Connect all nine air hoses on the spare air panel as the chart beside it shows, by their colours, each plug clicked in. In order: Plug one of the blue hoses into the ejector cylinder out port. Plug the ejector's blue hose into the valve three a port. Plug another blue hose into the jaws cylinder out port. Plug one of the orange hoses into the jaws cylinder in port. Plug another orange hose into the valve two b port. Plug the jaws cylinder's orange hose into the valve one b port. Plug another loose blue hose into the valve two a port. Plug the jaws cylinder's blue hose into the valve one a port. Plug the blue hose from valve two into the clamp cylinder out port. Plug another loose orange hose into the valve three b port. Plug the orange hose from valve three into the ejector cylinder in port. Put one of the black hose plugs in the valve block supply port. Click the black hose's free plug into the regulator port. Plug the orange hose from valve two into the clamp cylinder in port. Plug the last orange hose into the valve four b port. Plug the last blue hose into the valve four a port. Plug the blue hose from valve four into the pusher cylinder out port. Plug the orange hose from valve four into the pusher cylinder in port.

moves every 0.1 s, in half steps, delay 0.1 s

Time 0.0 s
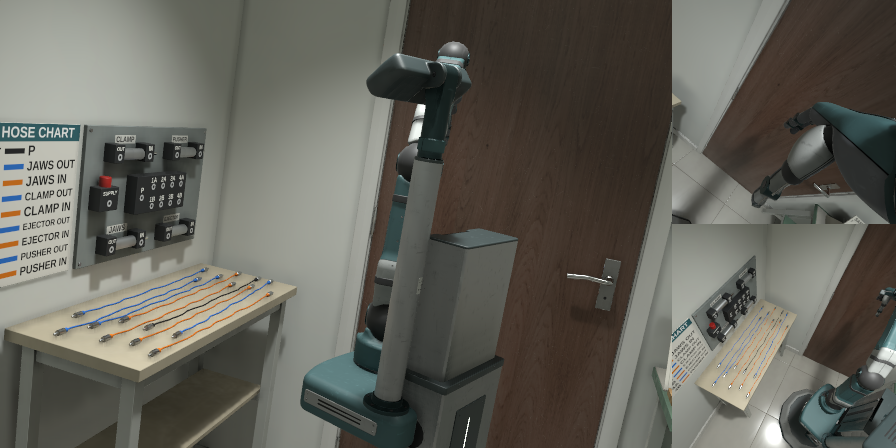C509 R569509701499600500528500596096t515488623i521606624m504606625e548520612

hold
Rm500498500
Ri498500500m500481499
Ri496500500m500456485
Ri495500500m501445462
Rm502458456
Ri498500500m502481468
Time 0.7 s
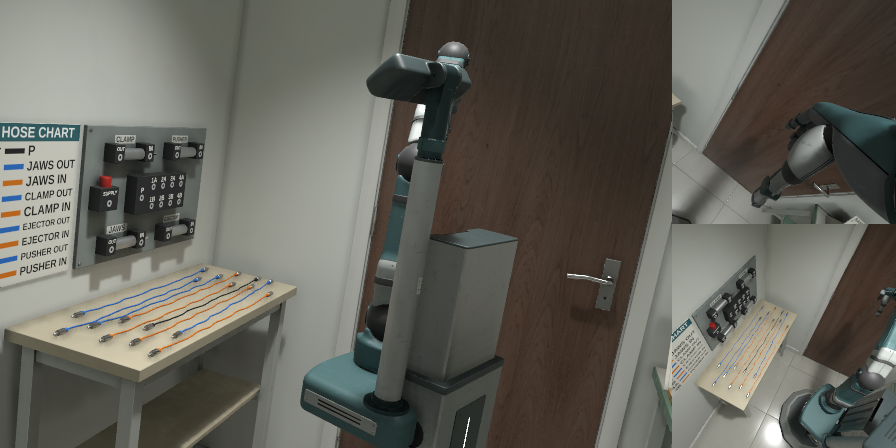C509 R569509701499600500528500596074t515488623i516605624m505548592e548520612

Rm501495486
Rm501499493
hold
R500498500m500500497
R500490500e500492500
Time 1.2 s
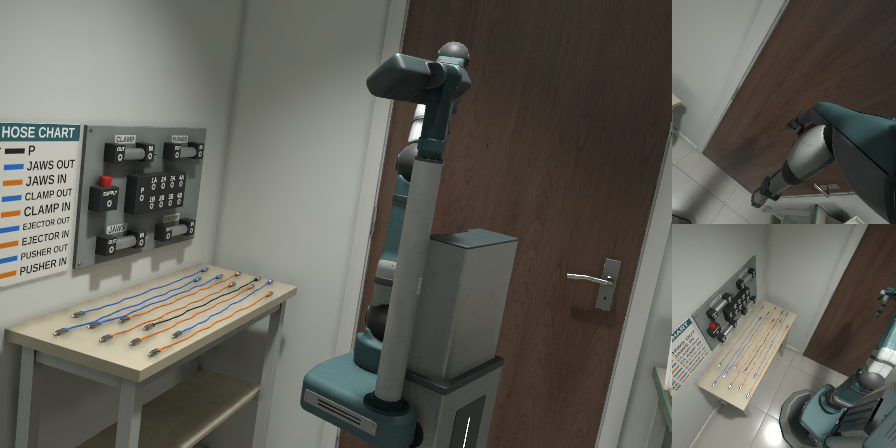C509 R569509701499600500528500596072t515488623i516605624m507543575e548520612

R500482500e500480500
R500474500e499472497
R500466500e499464497
R500458500e500460500
R500452500e502460507
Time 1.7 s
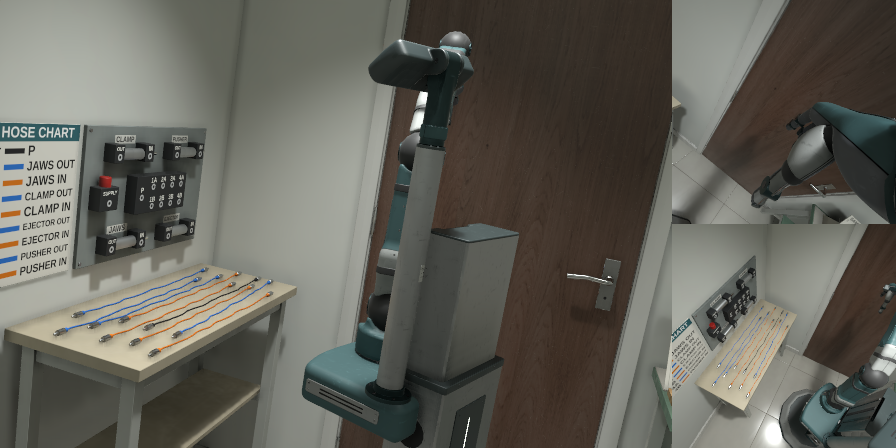C509 R569500701499600500528500596072t515488623i516605624m506543575e548512613

R500450500e503460511
R500454500e502460507
R500458500e501460503
R500460500e500460500
R500462500e499460497
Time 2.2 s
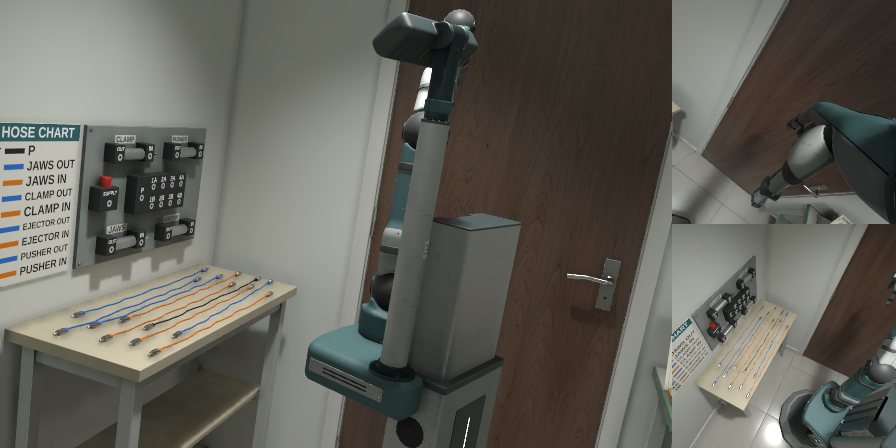C509 R569488701499600500528500596072t515488623i516605624m506543575e549501614

R500460500e500460500
R500460500e501460498
R500460500e500460500
R500460500e500460500
R500462500e499460497
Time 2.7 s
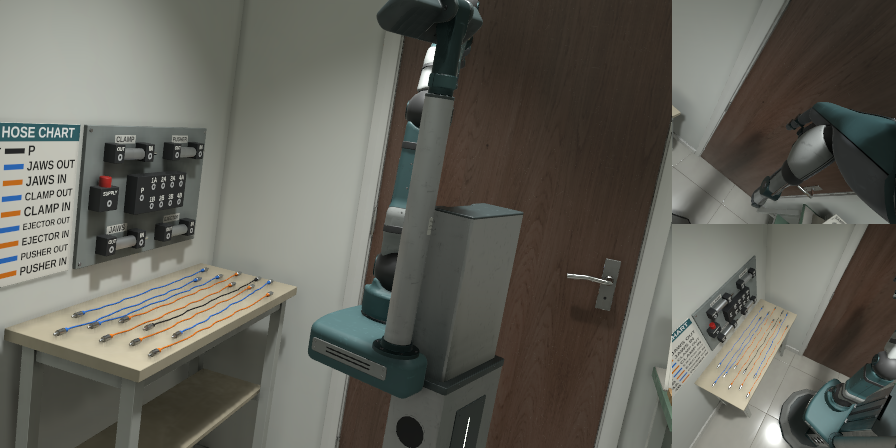C509 R569477701499600500528500596072t515488623i516605624m506543575e549490614

R500460500e500460500
R500460500e500460500
R499462502e499460497
R500460500e500458500
R500458500e499460502
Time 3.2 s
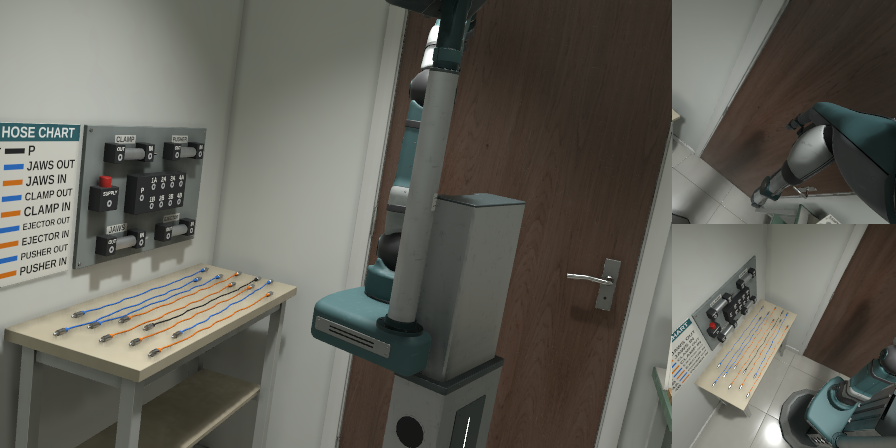C509 R569466701499600500528500596072t515488623i516605624m506543575e549479614

R500460500e501460498
R500462500e499460497
R500462500e499460497
R500460500e500460500
R500458500e500460500
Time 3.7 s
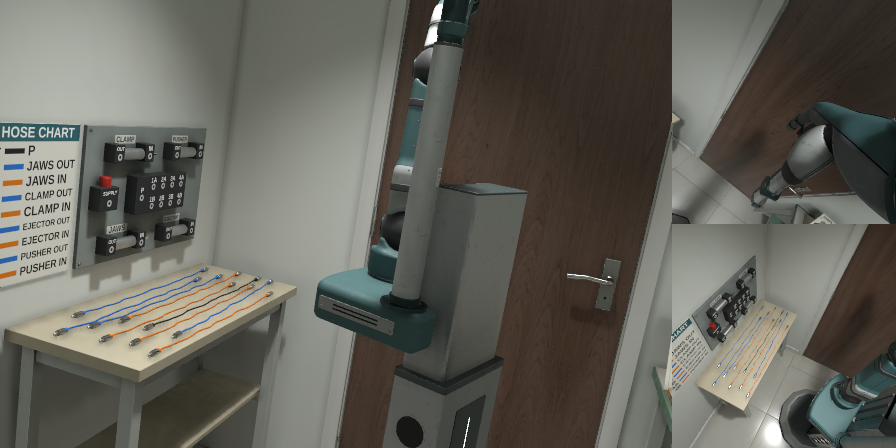C509 R569455701499600500528500596072t515488623i516605624m506543575e549468614

R500458500e500460500
R500460500e500460500
R500460500e500460500
R500464500e499460496
R500470500e497460489
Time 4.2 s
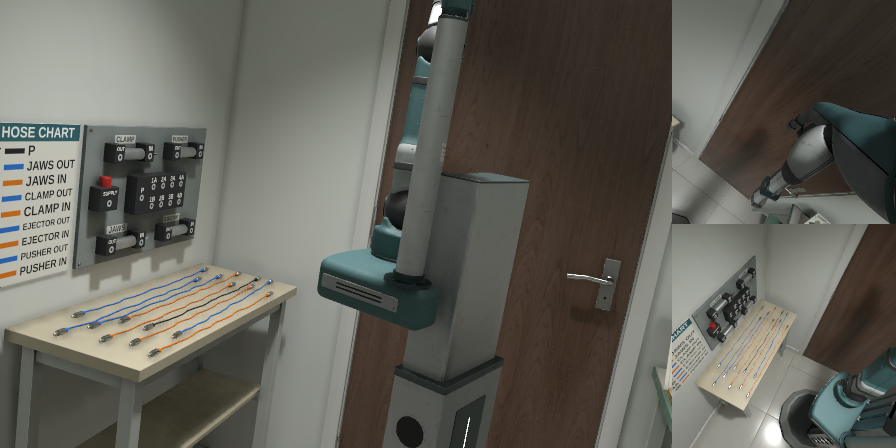C509 R569444701499600500528500596072t515488623i516605624m506543575e549457614

R500478500e496466488
R500488500e498482493
hold
hold
hold
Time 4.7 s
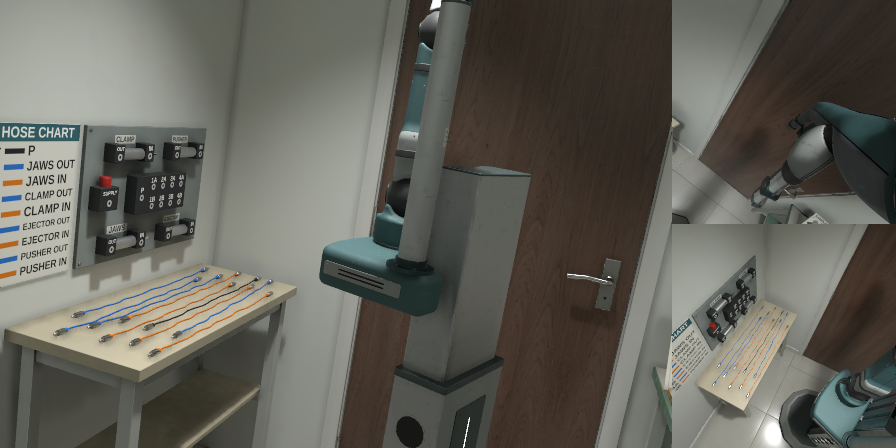C509 R569441701499600500528500596072t515488623i516605624m506543575e548452612

hold
R489504509501494498500t500509501i499491501
R475512519501486496500t500512501i499489501
R459530528503476492500t500513501i500487501
R446546537503470491500t500511497i500487491
R437562536503468491500t500511490i500487486
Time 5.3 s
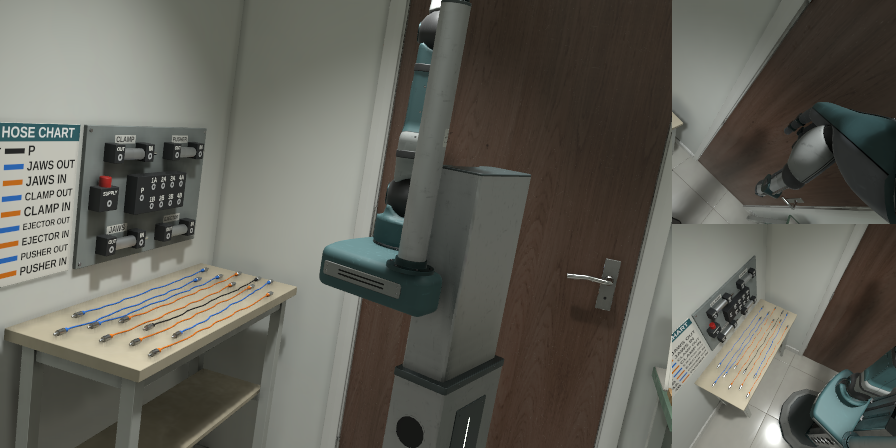C509 R563446706504600501515498599052t515501624i515592625m506543575e547452609

R433576537503470491500t501513483i501489483
R434584533505470491500i501490490
R436588527505472491500t501511491i502490496
R437590523504474493500t500511496i501490499
R438590521504476493500t501510499i501495500
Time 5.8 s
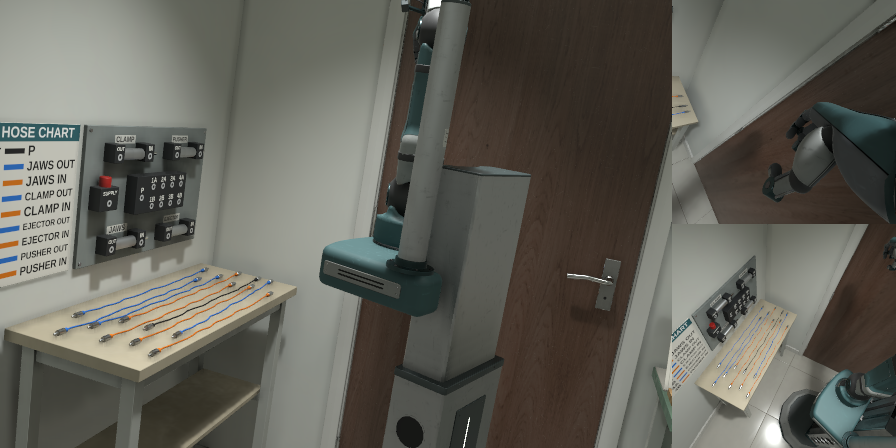C509 R548468715512599507486495599025t517518607i517572608m506543575e547452601

R441594520504476493500t501508500i501495500
R442594516504478495500t500501499i501495498m500500499
R443596513506480496500t499497500i500497500m500500499
R444596511506480496500t500500499m500501500
R444596511504480495500t500503500m500500501
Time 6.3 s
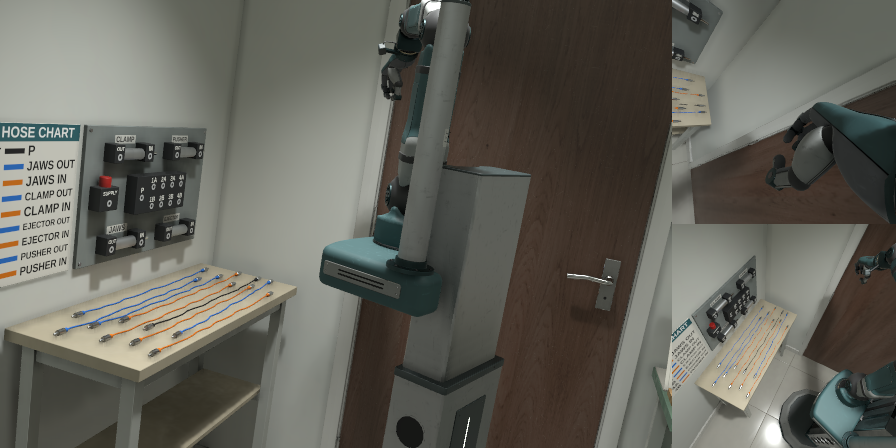C509 R535491720516598513468493594014t517525606i518565607m506543574e548453599

R446598509504480495500t501504499i501496499m500500499
R449600508506480496500t501511496i502489495m500500497
R449598506506482496500t500501500i500501500m500500501
R448598504504482495500m500500502
R448598504504482495500m500500502
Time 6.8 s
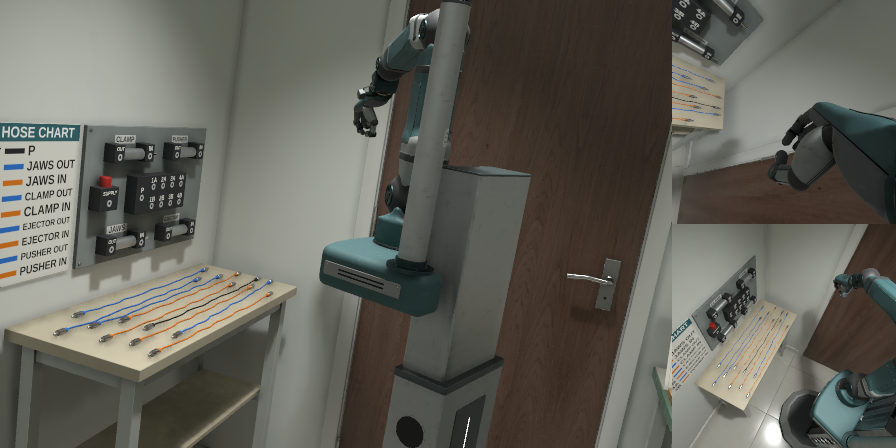C509 R520520723519596520449492586006t518532605i518561606m506543573e547452606

R450600504506484496500
R451600502505484497500
R452598499504484495500
R454600499504484495500
R452600499505484497500
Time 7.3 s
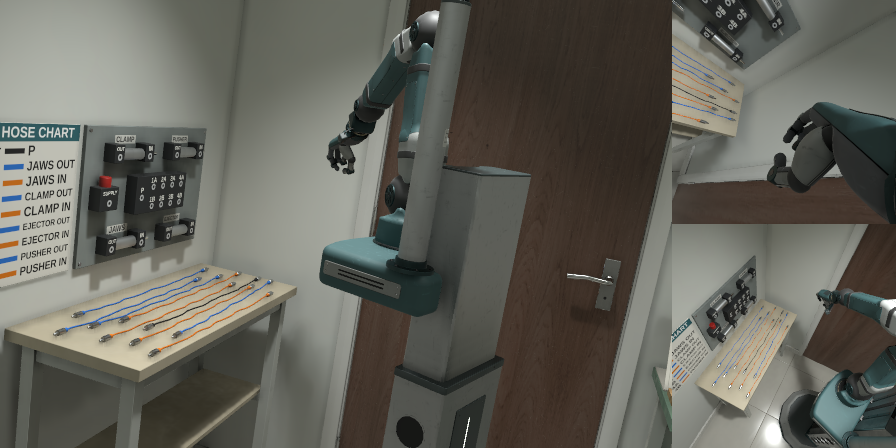C509 R508547724520594527436492576011t517529606i518566608m506544574e542453621

R454600497505484497500
R457596496505486497500
R459590497505486497500
R467572497503490497500
R476550496503492499500
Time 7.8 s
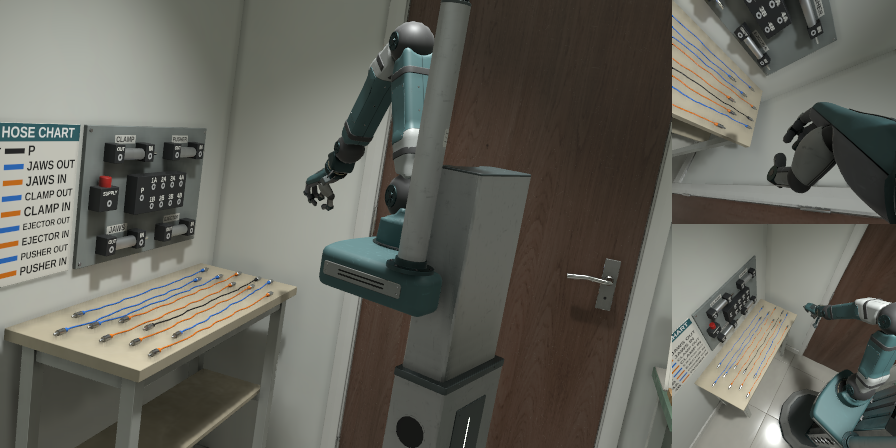C509 R497573724519592533426491566011t517529606i518566608m506544574e533459639

R487524496
hold
R498500499
hold
hold
hold
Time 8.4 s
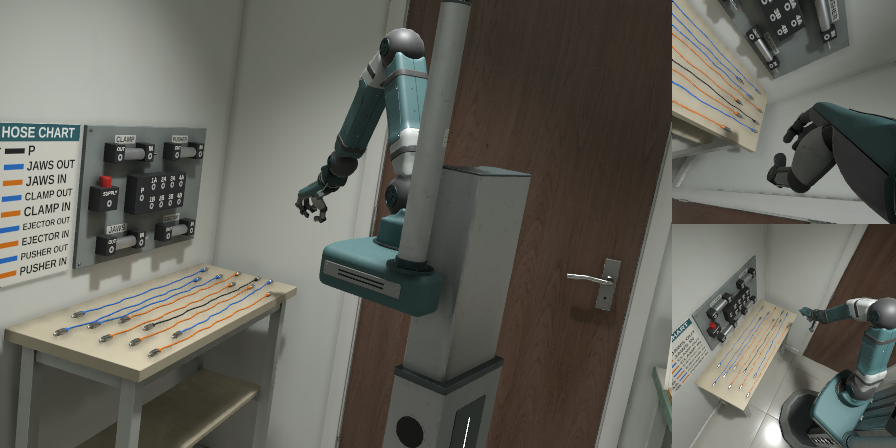C509 R494578723518592535424491565011t517529606i518566608m506544574e531461641

hold
R500500500
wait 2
B504500503
B516500512
B531501525
R492504504 B544501535
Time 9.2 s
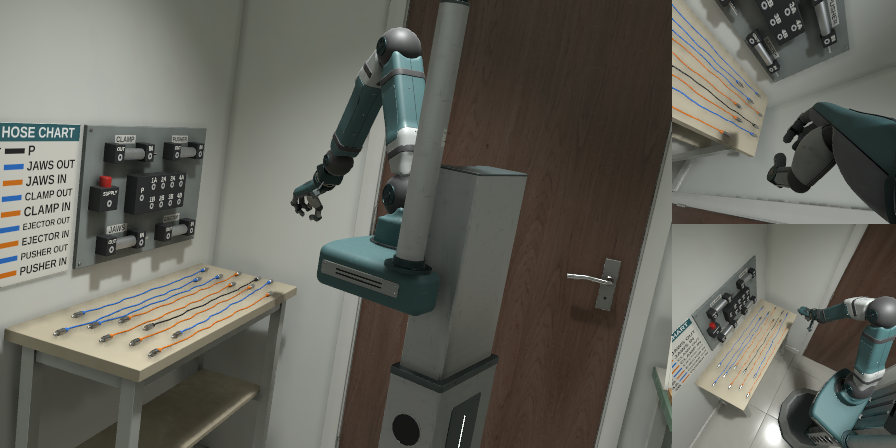C509 R484578725517592536422490562011t517529606i518566608m506544574e524461644

B551502539
B550502540
B543501534
B532501524
B515500512
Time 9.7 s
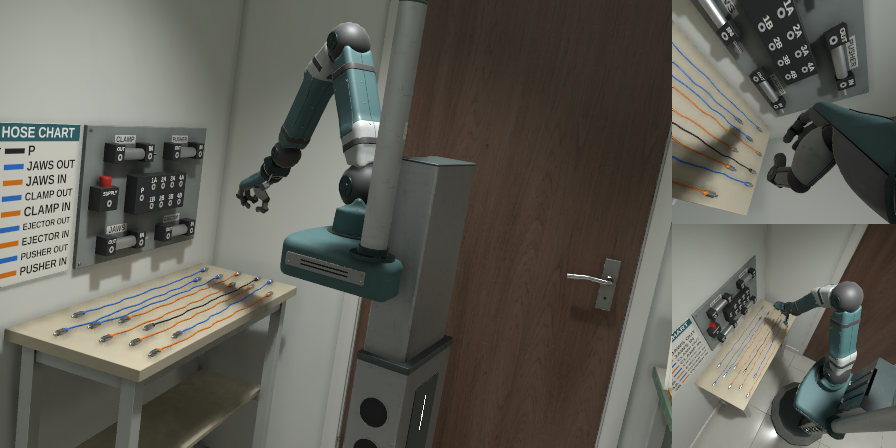C509 R450578728513592537415491551011t517529606i518566608m506544574e502461652

hold
R508496496
hold
hold
hold
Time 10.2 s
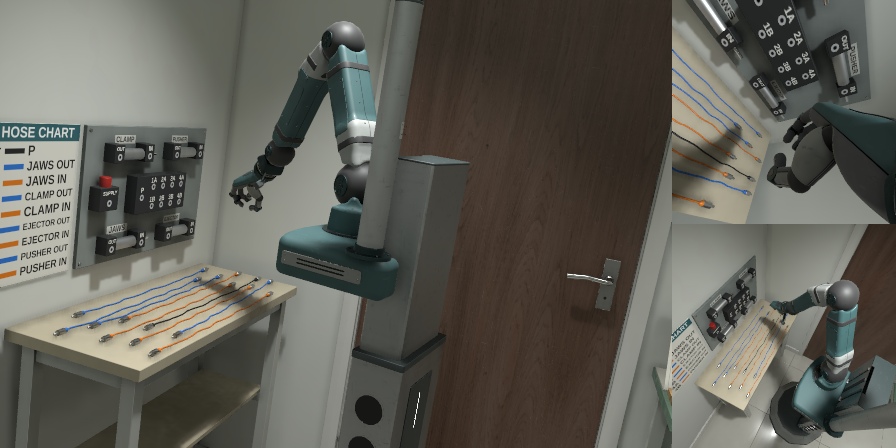C509 R447578728512592537414491550011t517529606i518566608m506544574e498461653

hold
hold
hold
hold
R494518506
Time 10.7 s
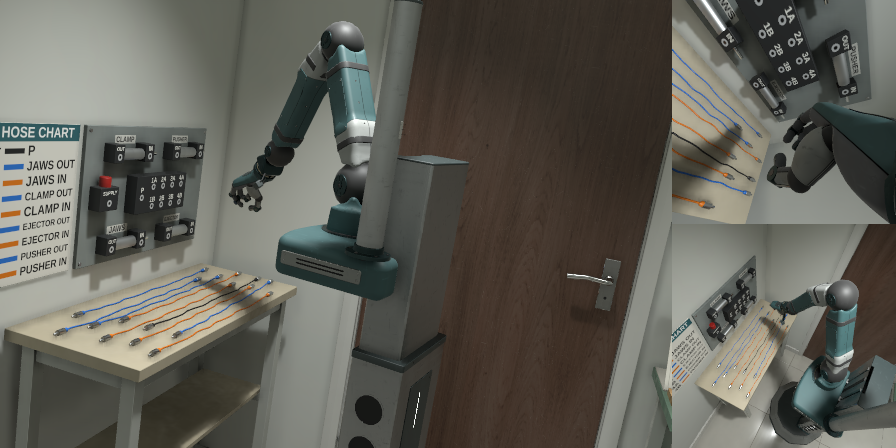C509 R447578727512592537414491550011t517529606i518566608m506544574e498461653

R483538513500498500500
R471560524503494499500
R463576528508490496500
R456586532508488496500
R453588533508488496500
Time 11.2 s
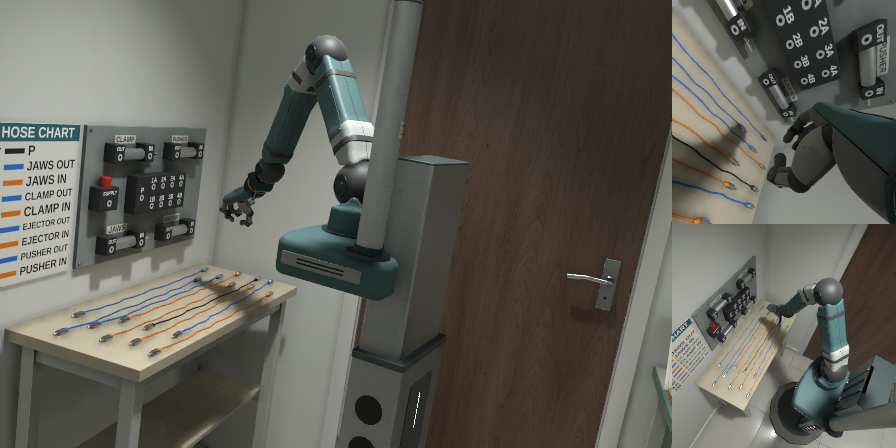C509 R439595734512590541411491545011t517529606i518566608m506544574e486472667

R449590533510486495500
R445588532510486495500
R441584531509486497500
R437582531509486497500
R435574531509486497500
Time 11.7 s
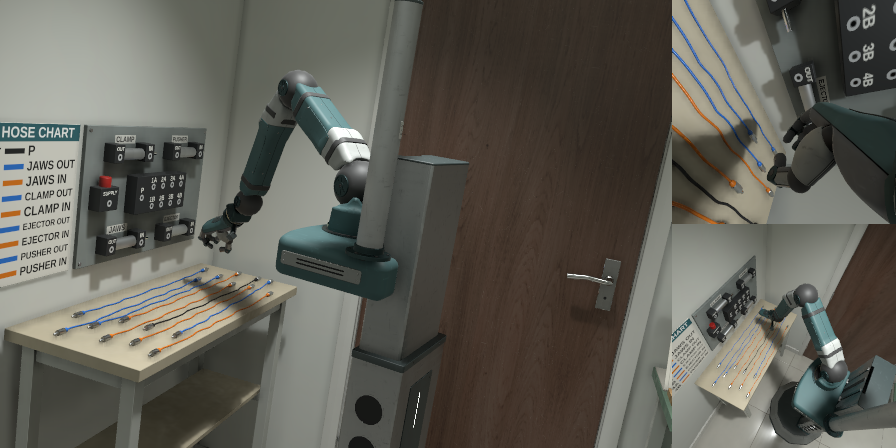C509 R424619744511586550406493533011t517529606i518566608m506544574e472495680

R435564529509486497500
R444548521507490498500
R455530514504494499500
R475514506
hold
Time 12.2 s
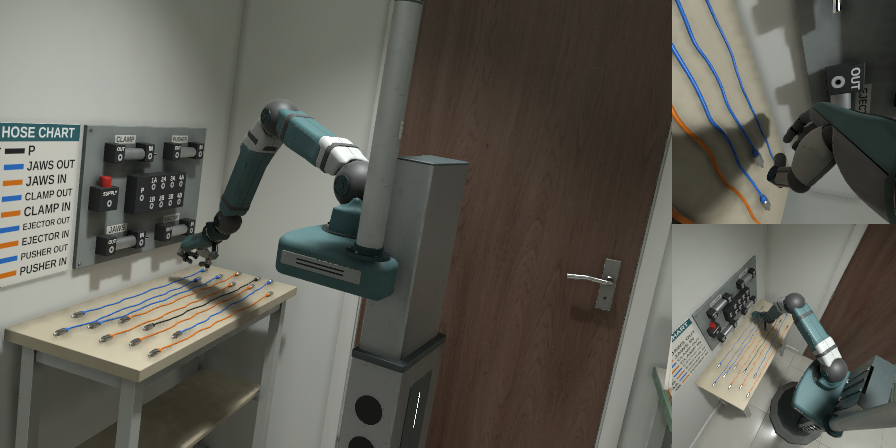C509 R411630749508584554403494525011t517529606i518566608m506544574e465510683

hold
hold
R498500499
R498500499500500500500
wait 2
R504512508
R505526516500502500500
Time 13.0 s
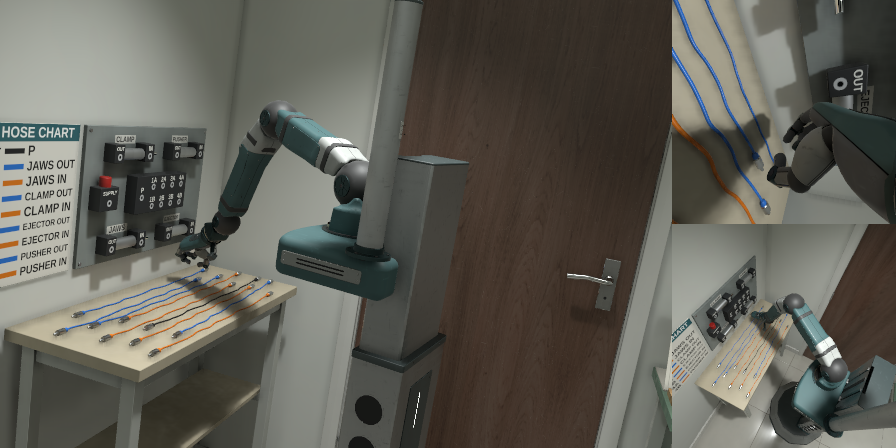C509 R411631749508583555403493525011t517529606i518566608m506544574e465511684

R507540523500504500500
R509546524500504500500
R508544520
R506536515502502501500
R504524508
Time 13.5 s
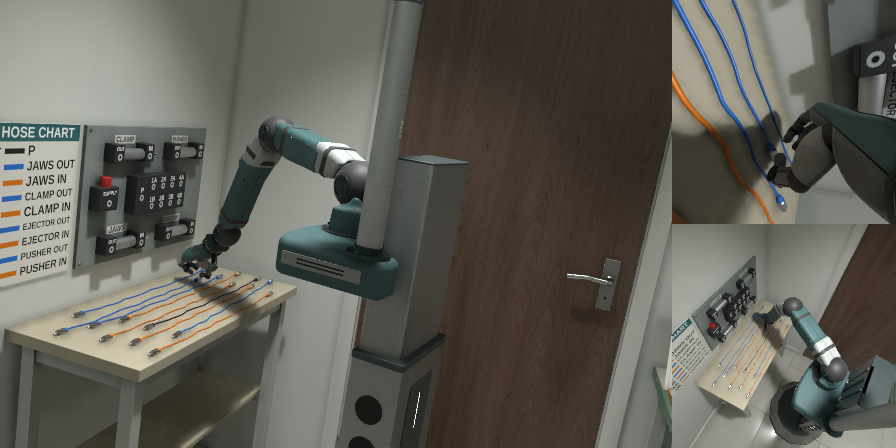C509 R413642755510583554404494528011t517529606i518566608m506544574e465523687

R501516504
hold
hold
hold
Rt500504500i500495500
hold
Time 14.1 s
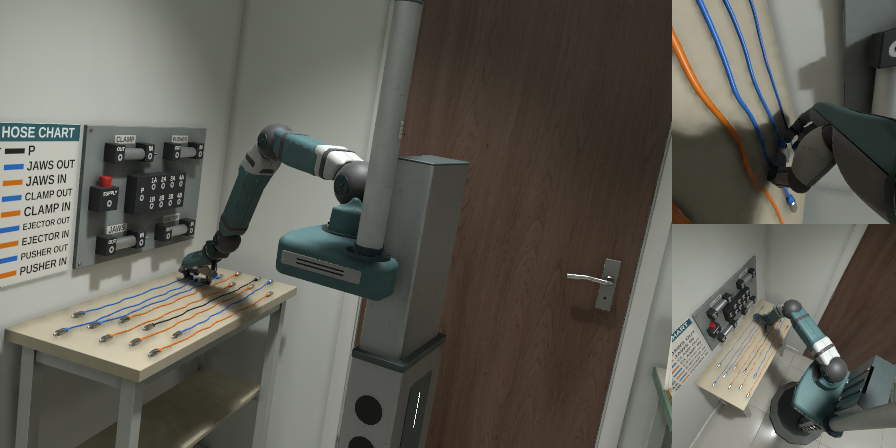C509 R413644756510583555404493528011t517529606i518565608m506544574e465525688

Rt501504500
Ri501495500
Rt501502500i501495500
Rt500502500i500495500
Rt500501500i500497499
